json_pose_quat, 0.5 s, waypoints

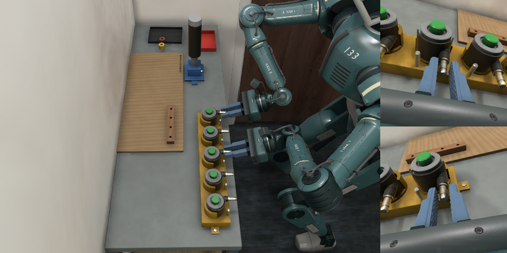R 454 -12 54, 94 0 -35, 0 -100 0, 18. L 455 164 55, 94 0 -34, 0 -100 0, 18. Base. Camera 596 917 1049, -1 -66 -75, -100 2 0
{"right": {"position": [0.454, -0.012, 0.054], "rotation": [0.002, -0.821, -0.001, -0.571], "gripper": 0.018}, "left": {"position": [0.455, 0.164, 0.055], "rotation": [0.002, 0.818, 0.001, 0.575], "gripper": 0.018}, "base": [0.000, 0.000, 0.000]}

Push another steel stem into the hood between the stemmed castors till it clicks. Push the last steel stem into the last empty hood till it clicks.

{"right": {"position": [0.441, -0.013, 0.113], "rotation": [0.002, -0.818, -0.001, -0.575]}, "left": {"position": [0.441, 0.163, 0.115]}}
